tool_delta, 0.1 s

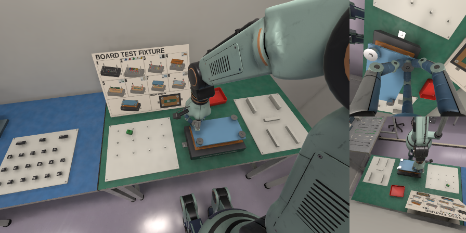R 83 527 326, 0 100 -1, -2 1 100, 20, tips 0 -18 146, 16 9 145, -16 8 145. Base. Head -10 56. Camera 643, 0 83 56, 100 0 0

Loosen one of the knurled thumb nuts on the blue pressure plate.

R500501499500501441486t500519490i478487485m524490486 B500500500
